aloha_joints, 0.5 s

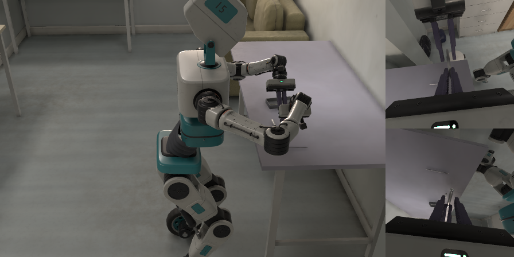R joints 91 51 -89 113 -67 56 -34, 419 -44 180, 0 65 -76, -100 0 0, 30. L joints 52 36 -42 112 -90 81 -28, 420 16 181, 0 -71 -70, -100 0 0, 8. Torso joints 291. Base. Camera -108 -1728 1244, 5 84 -54, 100 -6 0
[0.905, 0.620, -0.732, 1.962, -1.568, 1.413, -0.493, 0.06, 1.591, 0.883, -1.557, 1.969, -1.171, 0.978, -0.599, 0.23, 0.291, 0.000, 0.000, 0.000]

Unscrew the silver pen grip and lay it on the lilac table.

[0.905, 0.621, -0.732, 1.963, -1.567, 1.413, -0.493, 0.00, 1.325, 1.017, -1.443, 1.964, -0.951, 0.793, -0.961, 0.23, 0.291, 0.000, 0.000, 0.000]
